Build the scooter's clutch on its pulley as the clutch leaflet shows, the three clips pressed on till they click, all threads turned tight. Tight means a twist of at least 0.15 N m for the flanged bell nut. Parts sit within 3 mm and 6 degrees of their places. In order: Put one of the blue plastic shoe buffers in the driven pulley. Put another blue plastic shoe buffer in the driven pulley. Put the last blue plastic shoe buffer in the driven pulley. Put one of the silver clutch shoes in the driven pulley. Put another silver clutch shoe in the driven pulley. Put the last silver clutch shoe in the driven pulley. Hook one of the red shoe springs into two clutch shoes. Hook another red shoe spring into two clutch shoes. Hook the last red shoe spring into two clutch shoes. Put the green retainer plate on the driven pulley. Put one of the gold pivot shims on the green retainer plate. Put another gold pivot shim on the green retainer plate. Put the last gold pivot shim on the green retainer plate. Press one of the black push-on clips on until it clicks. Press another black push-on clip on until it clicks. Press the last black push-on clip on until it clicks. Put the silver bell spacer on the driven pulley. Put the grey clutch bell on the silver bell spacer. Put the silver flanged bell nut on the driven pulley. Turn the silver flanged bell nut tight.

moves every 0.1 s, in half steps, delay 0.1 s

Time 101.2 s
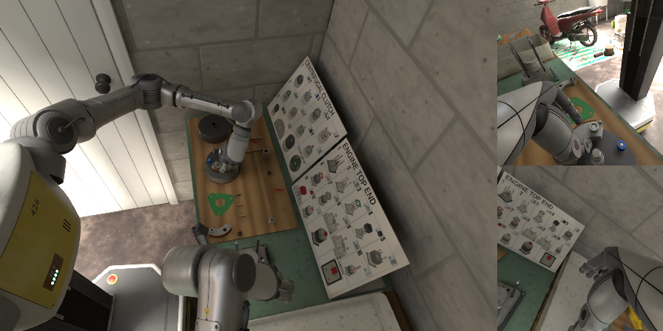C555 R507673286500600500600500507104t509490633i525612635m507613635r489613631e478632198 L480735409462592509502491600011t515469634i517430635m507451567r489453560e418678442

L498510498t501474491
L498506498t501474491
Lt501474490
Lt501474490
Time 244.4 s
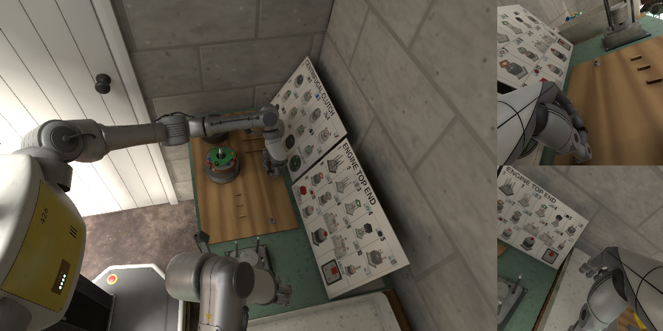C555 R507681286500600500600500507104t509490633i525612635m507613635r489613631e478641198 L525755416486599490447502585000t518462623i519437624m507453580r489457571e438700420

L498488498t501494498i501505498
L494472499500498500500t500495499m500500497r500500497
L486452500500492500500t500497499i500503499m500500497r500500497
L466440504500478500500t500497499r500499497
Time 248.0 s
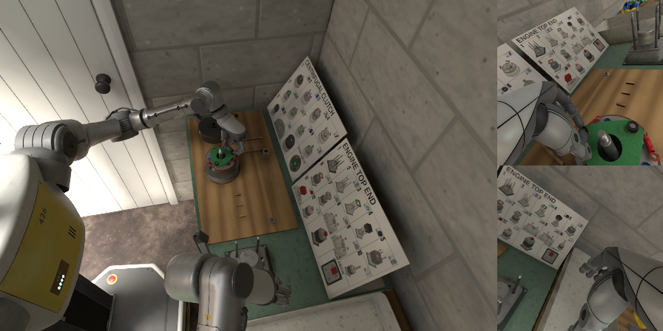C555 R506681286500600500600500507104t509490633i525612635m507613635r489613631e478641198 L489732423496598482410504544000t518461622i521438623m507452571r489454563e388711434

Lt503475489i503523486
L496528499t503473488i504525484r500500499
L496518499t503471487i505526484
L496508499t503471488
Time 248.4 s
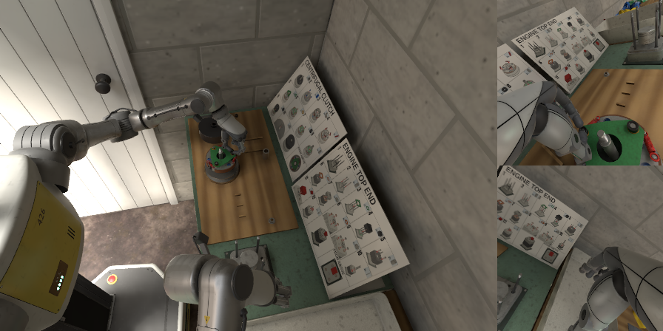C555 R506681286500600500600500507104t509490633i525612635m507613635r489613631e478641198 L489732423496598482410505544001t518462621i520438622m507451568r489454561e388711434

L496500499t503471487
L496494499t503471487i505526483
L496494499t503471486
Lt503472485
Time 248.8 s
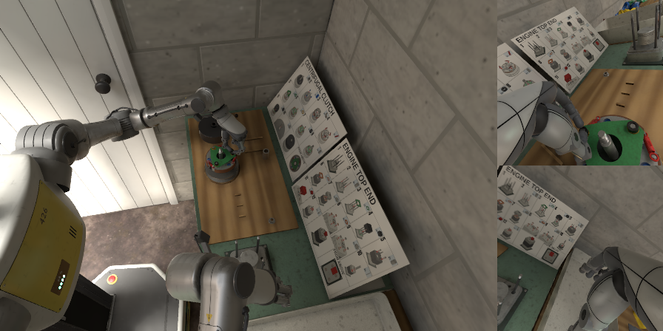C555 R507681286500600500600500507104t509490633i525612635m507613635r489613631e478641198 L489732423495598482410504544000t518461623i519438624m507451568r489454561e388711434

Lt503477488i505523485m500500499r500499499
Lt502482492i503519489
Lt502486494i503515492
L498494496t500495498i501505498r500501500
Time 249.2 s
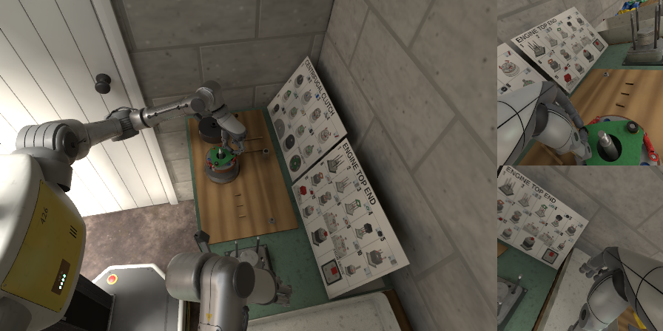C555 R507681286500600500600500507104t509490633i525612635m507613635r489613631e478641198 L489732423495598482410504544000t518461623i520438624m507451567r489453560e388711434

Lt500501500i499500500m500500501r500501501
L497492494i498499500
Lt500502500
L498494498t500502500i500498500m500500501
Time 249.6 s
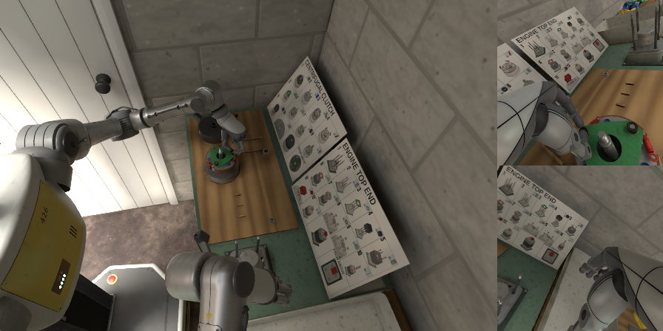C555 R507681286500600500600500507104t509490633i525612635m507613635r489613631e478641198 L489731423495598482410504544001t518461623i519437624m507451568r489454560e388711435

L498494502t499504500i499496500m500501505r500502505
L499476510500498500500i499497499m500500506r500501506
L499460524500494500500m500500506r500501506e511488509
L499472557504476499500m500500506r500501506
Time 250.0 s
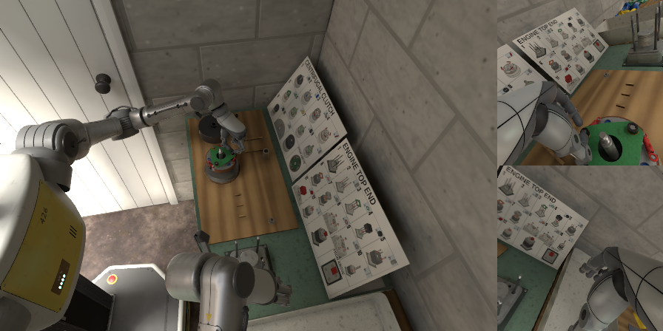C555 R507681286500600500600500507104t509490633i525612635m507613635r489613631e478641198 L489728425495598481410504543006t517465623i518434624m507452573r489455565e388709436

L497498587506456499500m500500502
L496516599508440499500m500500502r500501503
L498520595510432499500m499500502
L499520585510430501500r500500501
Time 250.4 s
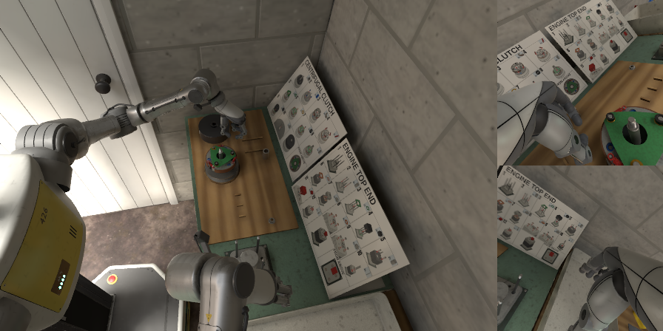C555 R507681286500600500600500507104t509490633i525612635m507613635r489613631e478641198 L489728442501599484401503512006t517465623i518434624m507452577r489456571e384710435

L500520579510430501500m500500502e503530473
L500520577510430503500m500500502e514532470
L500522577510430503500
L502520578511430505500
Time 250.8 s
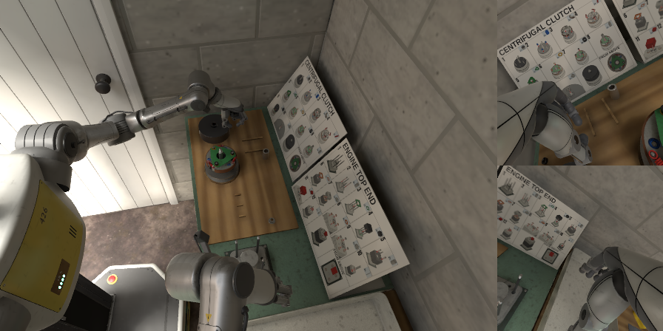C555 R507681286500600500600500507104t509490633i525612635m507613635r489613631e478641198 L489732459505599491407502464006t517465623i518433624m507453580r489456571e385716430

L502522580509432507500
L501522587509432507500
L502524593509434507500
L501526591507446505500
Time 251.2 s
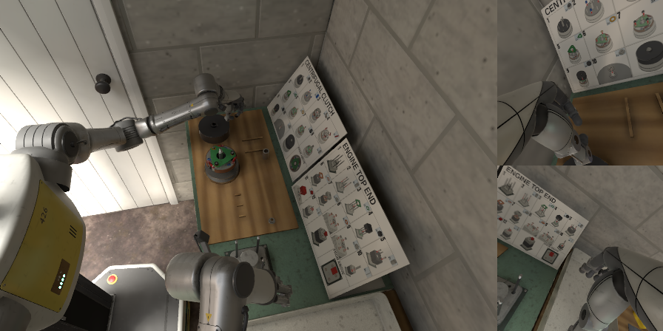C555 R507681286500600500600500507104t509490633i525612635m507613635r489613631e478641198 L489737477503600498434501425006t517465623i518433624m507453580r489456571e396717427

L502528582505460505500
L499528559504478503500
L498526533
L498518512504498499500
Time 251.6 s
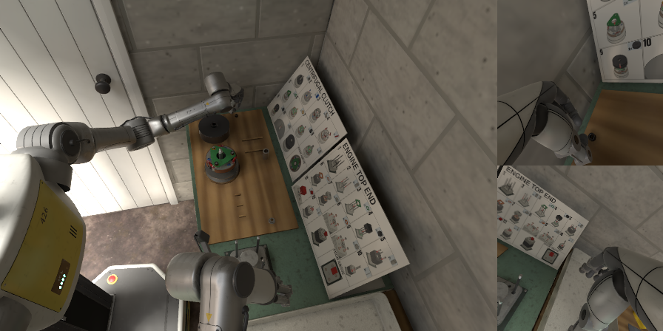C555 R507681286500600500600500507104t509490633i525612635m507613635r489613631e478641198 L490743492500600500453500412006t517465623i518433624m507453580r489456571e402715428

hold
hold
hold
L500516498t500503499i500497500
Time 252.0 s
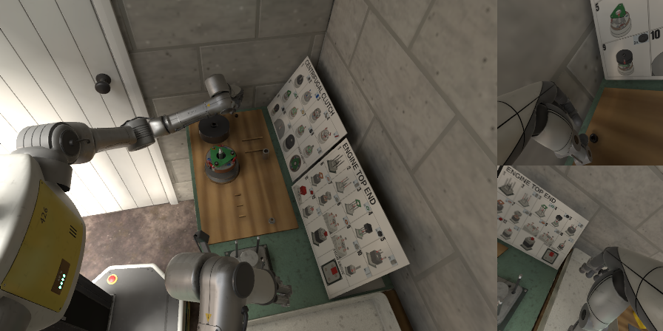C555 R507681286500600500600500507104t509490633i525612635m507613635r489613631e478641198 L490745493501600501454502411006t517465623i518433624m507453580r489456571e402715427

L500532498i499496500
L500538498
L500532498
L498526498t500501500
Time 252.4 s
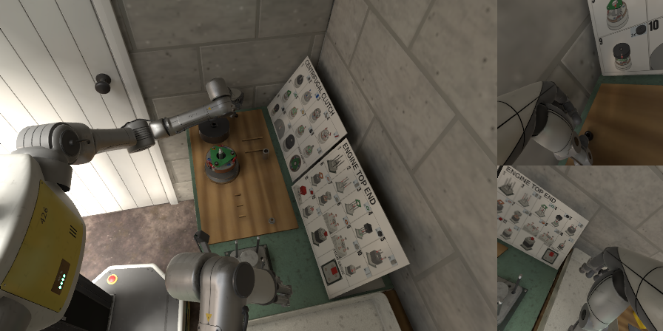C555 R507681286500600500600500507104t509490633i525612635m507613635r489613631e478641198 L490751493500600501454501411011t517468622i518430624m507452580r489456571e403717426

L498518498
L498508498
hold
hold
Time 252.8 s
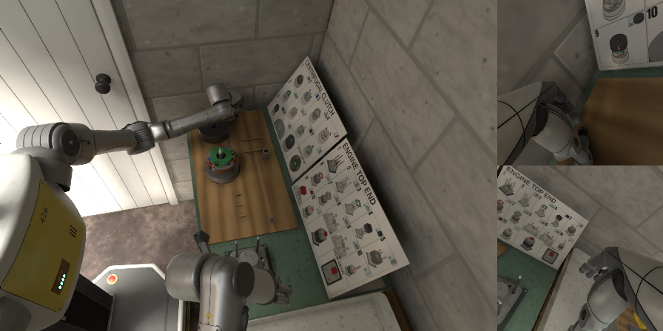C555 R507681286500600500600500507104t509490633i525612635m507613635r489613631e478641198 L490755493501600502454502411012t517469622i518429624m507452580r489456571e402718425

hold
Lt500497500i500503500
Lt501496500i501505500
Lt501496500
Lt501496500i501505500
Lt500496500i500505500
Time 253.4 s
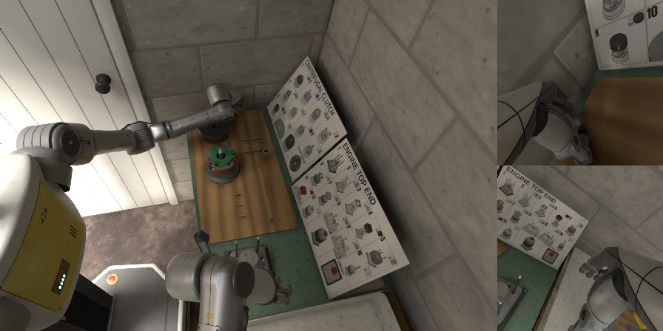C555 R507681286500600500600500507104t509490633i525612635m507613635r489613631e478641198 L490755493501600502454502411006t517465622i519434624m507453580r489456571e402718425

Lt501496500i500505500
Lt500496500i500505500
Lt500499500i500502499
Lt500497499i501504498m500500498r500500498
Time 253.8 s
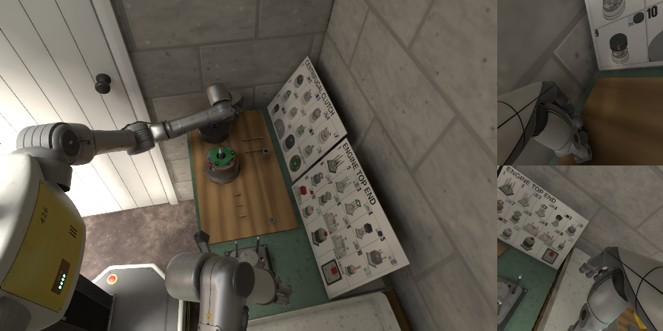C555 R507681286500600500600500507104t509490633i525612635m507613635r489613631e478641198 L490755493501600502454502411001t518462622i519437625m507453580r489456571e402718425

Lt500496498i501505497m500500496r500500497
L500494498t500495498r500500497
L500488498m500500497r500500497
L498468498m500500497r500500497
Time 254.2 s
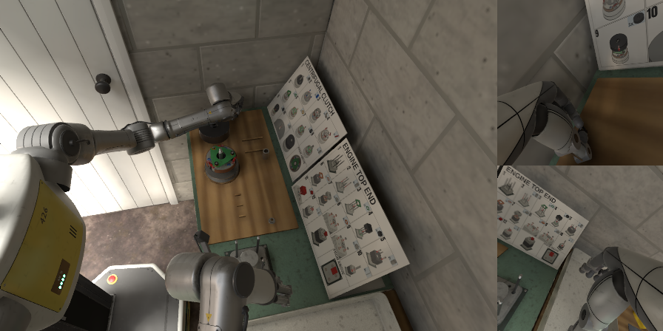C555 R507681286500600500600500507104t509490633i525612635m507613635r489613631e478641198 L490755493501600501454502411000t518462622i519438624m507453576r489456568e402718425

L498442498500502498500m500500497r500500497
L494422485500512498500m500500497r500499497
L485412462500528498500m500500497r500499497
L475424433499542496500e440494520
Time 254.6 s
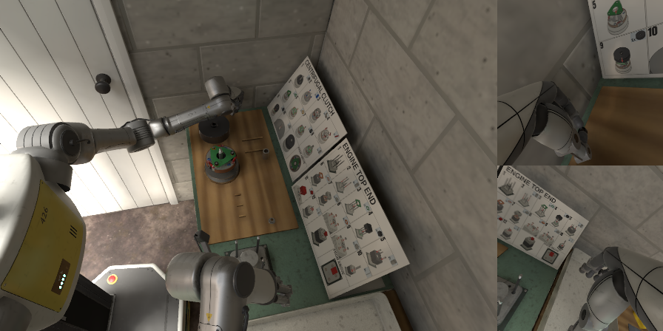C555 R507681286500600500600500507104t509490633i525612635m507613635r489613631e478641198 L490743491502600501449502414000t518462622i519438624m507452573r489456564e399716428

L468444409498554496500m500499497r500499498
L464466394496562497500
L464476392494566497500
L464480390494568497500
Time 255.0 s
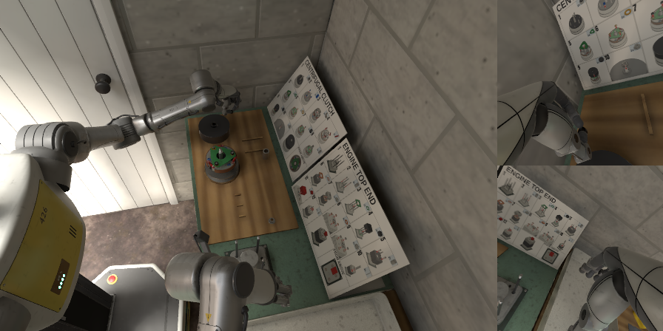C555 R507681286500600500600500507104t509490633i525612635m507613635r489613631e478641198 L484733473504600500421503439001t518462622i519438624m507451569r489454562e383716430

L464482390494568497500
L464482390492566497500
L464482390492562499500
L464482392492552499500
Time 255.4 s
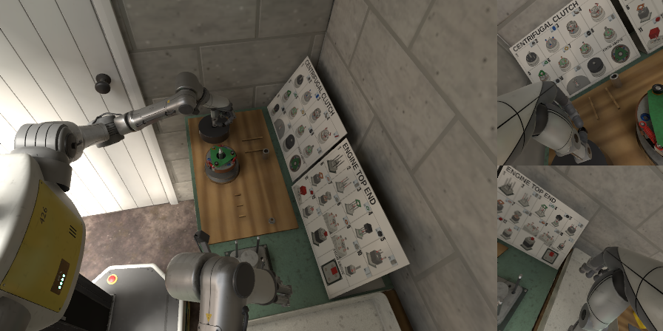C555 R507681286500600500600500507104t509490633i525612635m507613635r489613631e478641198 L477729451505600494402504481001t518462622i519438624m507451569r489454562e370714431

L467486395494538499500
L471492415494524501500
L480504440496512501500
L488508465
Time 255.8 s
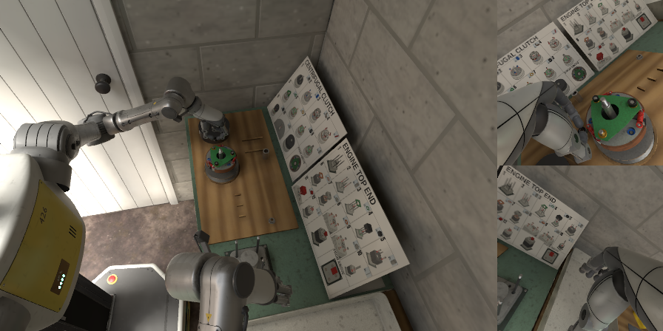C555 R507681286500600500600500507104t509490633i525612635m507613635r489613631e478641198 L471727432503600491400504505001t518462622i519438624m507451569r489454562e364714430

L494506485
Le507508495
hold
hold
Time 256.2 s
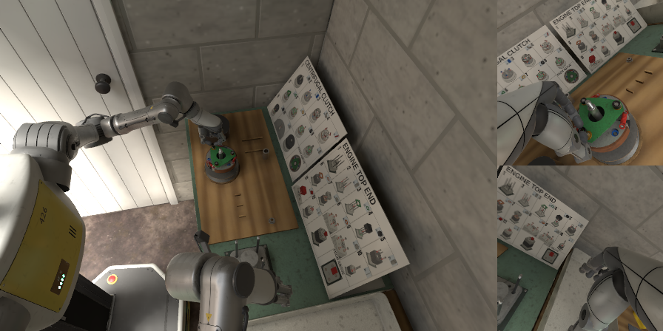C555 R507681286500600500600500507104t509490633i525612635m507613635r489613631e478641198 L470729429503599490400504505001t518462622i519438624m507451569r489454562e364716429

hold
L499498496
L499498494
L499500494
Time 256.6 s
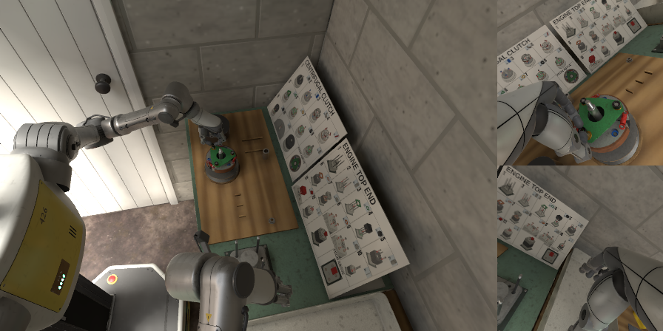C555 R507681286500600500600500507104t509490633i525612635m507613635r489613631e478641198 L470729429503599490400504505001t518462622i519438624m507451569r489454562e364716429

L498502498
L498504498
L498506498
L498506498
